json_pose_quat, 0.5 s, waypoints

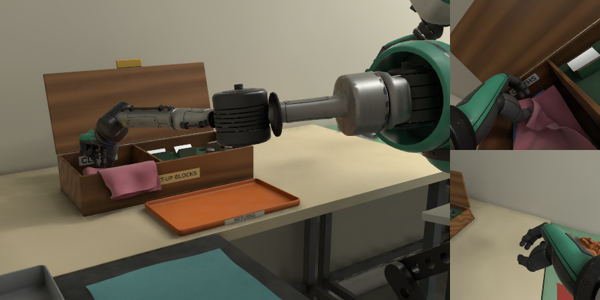R 495 -210 242, 0 51 -86, 100 0 0, 18, tips 15 31 124, 24 63 125, 6 63 125, -10 41 66, -21 39 60. L 661 583 61, 33 0 -95, -95 -1 -33, 28, tips 15 -25 124, 24 -68 126, 6 -69 125, -10 -41 66, -21 -39 59. Base. Camera -514 946 434, 82 -50 -27, -52 -85 -1
{"right": {"position": [0.495, -0.210, 0.242], "rotation": [0.187, -0.682, -0.683, -0.184], "gripper": 0.018, "thumb": [0.015, 0.031, 0.124], "index": [0.024, 0.063, 0.125], "middle": [0.006, 0.063, 0.125], "ring": [-0.010, 0.041, 0.066], "little": [-0.021, 0.039, 0.060]}, "left": {"position": [0.661, 0.583, 0.061], "rotation": [0.118, -0.701, 0.693, -0.116], "gripper": 0.028, "thumb": [0.015, -0.025, 0.124], "index": [0.024, -0.068, 0.126], "middle": [0.006, -0.069, 0.125], "ring": [-0.010, -0.041, 0.066], "little": [-0.021, -0.039, 0.059]}, "base": [0.000, 0.000, 0.000]}

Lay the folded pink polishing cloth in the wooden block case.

{"right": {"thumb": [0.015, 0.030, 0.124], "index": [0.024, 0.064, 0.125], "middle": [0.006, 0.064, 0.125], "little": [-0.021, 0.040, 0.059]}, "left": {"position": [0.667, 0.537, 0.062], "rotation": [0.150, -0.695, 0.687, -0.147], "gripper": 0.029, "index": [0.023, -0.069, 0.126], "middle": [0.006, -0.069, 0.126]}}
